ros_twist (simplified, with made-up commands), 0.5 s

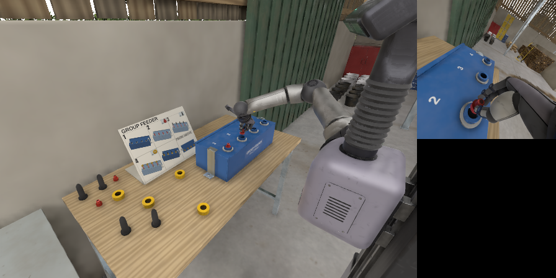R 543 -369 211, 31 -9 -95, -27 -96 0, 9, tips 13 26 104, 20 48 106, 5 46 105, -8 35 51. Base. Camera 59 485 713, 56 -66 -50, -76 -65 0

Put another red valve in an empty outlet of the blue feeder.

twist: {linear: {x: 0.000, y: 0.002, z: -0.001}, angular: {x: 0.00, y: 0.00, z: 0.00}}
gripper: {position: 0.000}
thumb: {thumb_x: -0.003, thumb_y: -0.002, thumb_z: 0.002}
index: {index_x: 0.000, index_y: 0.000, index_z: 0.000}
middle: {middle_x: 0.002, middle_y: 0.000, middle_z: 0.000}
ring: {ring_x: 0.000, ring_y: 0.000, ring_z: 0.000}
cmd_vel: {linear: {x: 0.000, y: 0.000}, angular: {z: 0.000}}
